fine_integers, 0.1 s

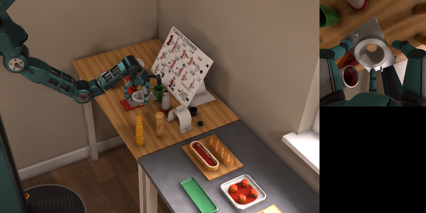R 621 28 995, 0 0 -100, -76 -66 0, 107, tips 0 -63 152, 52 30 153, -54 31 152. Base. Camera 218 -1660 2335, 22 74 -63, 96 -29 0
62143,2766,99535,28566,-13039,-57,10747,0,-6266,15223,5244,3028,15267,-5447,3145,15203,0,0,0

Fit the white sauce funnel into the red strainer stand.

62124,2790,99409,28566,-13036,2,11124,0,-6170,15225,5294,3079,15214,-5904,3387,15192,4,0,5
